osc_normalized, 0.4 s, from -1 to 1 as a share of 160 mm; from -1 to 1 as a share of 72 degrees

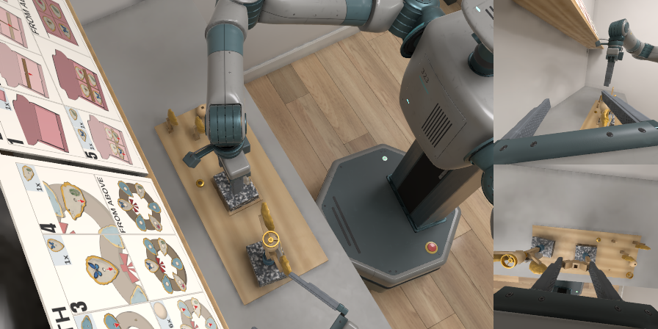R 622 -27 282, 1 0 -100, 7 -100 0, 65. L 632 285 288, 53 -85 -7, -82 -53 23, 128. Base. Camera 728 412 1404, -12 -37 -92, -94 35 -1

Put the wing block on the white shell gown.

[-0.099, -0.229, -0.060, -0.001, 0.002, 0.020, 0.14, -0.001, -0.002, 0.001, 0.000, 0.000, 0.000, -1.00, 0.000, 0.000, 0.000]
